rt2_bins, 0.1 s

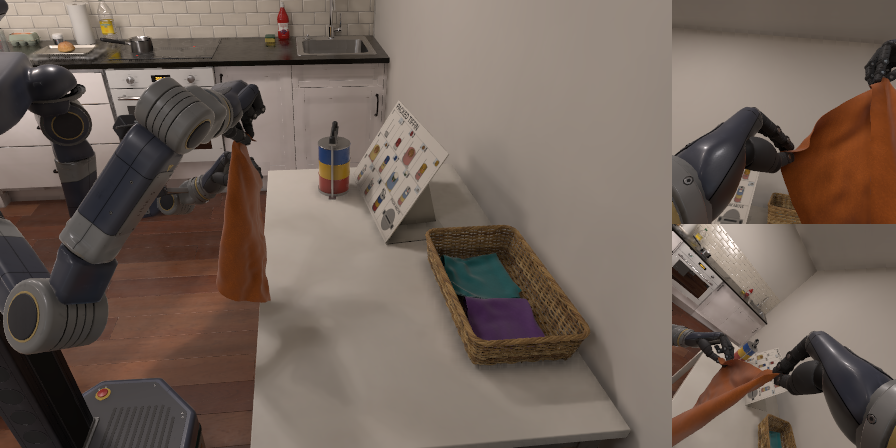R 538 -123 1303, 28 52 -81, 5 83 56, 0, tips 15 38 126, 24 47 125, 8 49 126, -10 43 56, -22 42 51. L 526 56 1128, 84 -54 -2, -30 -44 -85, 0, tips 14 -36 126, 22 -50 125, 8 -49 126, -10 -43 56, -22 -42 51. Base. Camera 635 -859 1604, 6 83 -55, 100 -7 0

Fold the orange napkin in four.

0 129 128 125 132 130 122 255 128 128 128 128 128 128 128 128 128 128 128 128 128 128 128 128 133 132 137 133 126 254 128 128 128 128 128 128 128 128 128 128 128 128 128 128 128 128 128 128
